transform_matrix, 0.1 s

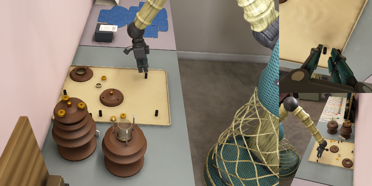R 572 -542 878, -18 12 -98, -58 -82 0, 28. Base. Camera 1189 420 1765, -39 -62 -69, -87 49 5
matrix: 0.798 -0.576 -0.178 0.572 -0.563 -0.817 0.124 -0.542 -0.217 0.001 -0.976 0.878; gripper: 0.028
base: 0.000 0.000 0.000

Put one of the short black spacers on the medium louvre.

matrix: 0.798 -0.576 -0.178 0.571 -0.563 -0.817 0.125 -0.541 -0.217 0.000 -0.976 0.873
